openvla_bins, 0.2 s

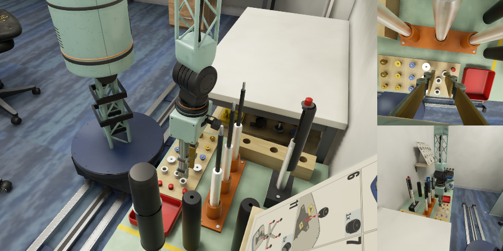R -6 133 950, -6 76 65, -41 57 -71, 36. Base. Camera 799, 0 -76 -65

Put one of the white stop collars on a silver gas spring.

122 126 130 127 128 131 53 128 128 128
